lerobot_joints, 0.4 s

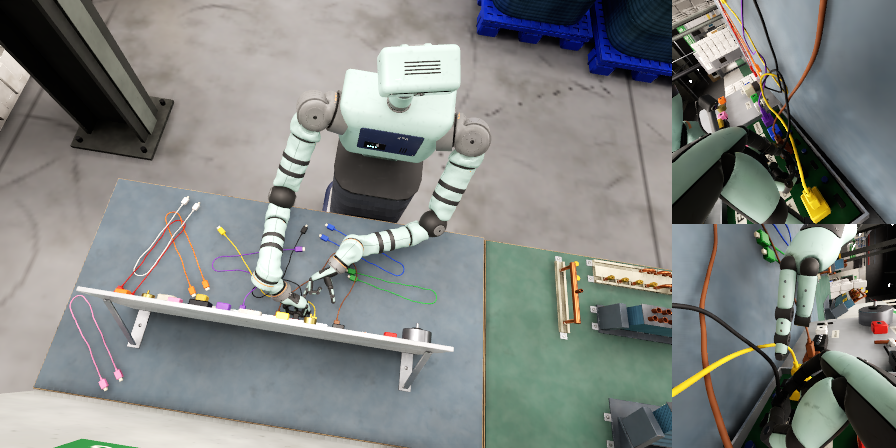R joints 43 19 2 73 81 -89 -69, 628 -196 58, 54 0 -84, -1 100 0, 7, tips 15 25 90, 15 52 91, 6 38 52. L joints 49 4 -56 77 -11 -44 -5, 566 -137 71, 94 8 -34, -9 100 0, 61, tips 13 11 103, 13 -89 104, 6 -36 62. Torso joints 236. Base. Camera 761 -122 1290, -36 0 -93, -15 99 6
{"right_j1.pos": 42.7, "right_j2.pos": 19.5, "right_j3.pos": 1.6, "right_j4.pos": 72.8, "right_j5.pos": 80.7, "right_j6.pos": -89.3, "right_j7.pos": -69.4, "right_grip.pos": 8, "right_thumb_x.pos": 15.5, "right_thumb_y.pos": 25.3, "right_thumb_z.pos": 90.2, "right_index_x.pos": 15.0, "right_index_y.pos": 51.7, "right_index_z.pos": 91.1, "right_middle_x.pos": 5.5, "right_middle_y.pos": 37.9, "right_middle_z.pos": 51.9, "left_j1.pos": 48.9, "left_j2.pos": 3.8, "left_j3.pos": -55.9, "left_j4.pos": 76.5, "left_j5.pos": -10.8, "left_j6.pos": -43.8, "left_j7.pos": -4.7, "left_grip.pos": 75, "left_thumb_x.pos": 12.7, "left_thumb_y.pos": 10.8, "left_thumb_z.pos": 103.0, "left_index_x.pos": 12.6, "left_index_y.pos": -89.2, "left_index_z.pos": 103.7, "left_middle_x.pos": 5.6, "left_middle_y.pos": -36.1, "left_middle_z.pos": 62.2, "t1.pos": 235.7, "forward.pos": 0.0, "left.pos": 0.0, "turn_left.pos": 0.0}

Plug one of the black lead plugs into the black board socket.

{"right_j1.pos": 43.0, "right_j2.pos": 19.4, "right_j3.pos": 1.6, "right_j4.pos": 72.3, "right_j5.pos": 80.6, "right_j6.pos": -89.2, "right_j7.pos": -69.7, "right_grip.pos": 0, "right_thumb_x.pos": 16.4, "right_thumb_y.pos": 45.4, "right_thumb_z.pos": 79.1, "right_index_x.pos": 19.3, "right_index_y.pos": 33.1, "right_index_z.pos": 78.3, "right_middle_x.pos": 5.5, "right_middle_y.pos": 38.4, "right_middle_z.pos": 52.2, "left_j1.pos": 48.9, "left_j2.pos": 3.8, "left_j3.pos": -55.9, "left_j4.pos": 76.4, "left_j5.pos": -10.8, "left_j6.pos": -43.7, "left_j7.pos": -4.7, "left_grip.pos": 75, "left_thumb_x.pos": 13.1, "left_thumb_y.pos": 10.3, "left_thumb_z.pos": 102.8, "left_index_x.pos": 12.7, "left_index_y.pos": -89.3, "left_index_z.pos": 103.8, "left_middle_x.pos": 5.6, "left_middle_y.pos": -36.2, "left_middle_z.pos": 61.8, "t1.pos": 235.7, "forward.pos": 0.1, "left.pos": 0.0, "turn_left.pos": 0.0}
